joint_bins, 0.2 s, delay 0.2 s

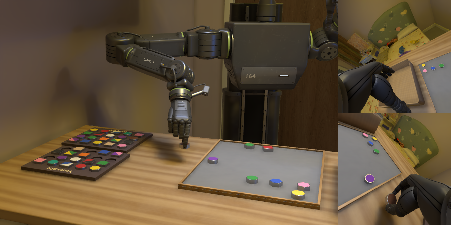R joints 87 83 -101 128 48 -58 62, 456 -320 56, 0 0 -100, 100 -6 0, 15, tips 13 20 105, 13 57 106, 6 37 56, -8 34 50, -18 34 46. L joints 146 24 -116 95 106 -71 65, 510 55 373, 0 0 -100, -100 0 0, 81, tips 13 10 103, 18 -89 104, 3 -90 105, -11 -90 102, -24 -88 86. Torso joints 620. Base. Camera 1631 -427 415, -97 5 -23, 5 100 1

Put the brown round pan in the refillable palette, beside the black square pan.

125 138 132 112 133 131 127 1 128 128 128 128 128 128 128 128 128 128 128 128 128 128 128 128 128 128 128 128 128 128 255 128 128 128 128 128 128 128 128 128 128 128 128 128 128 128 128 128 128 128
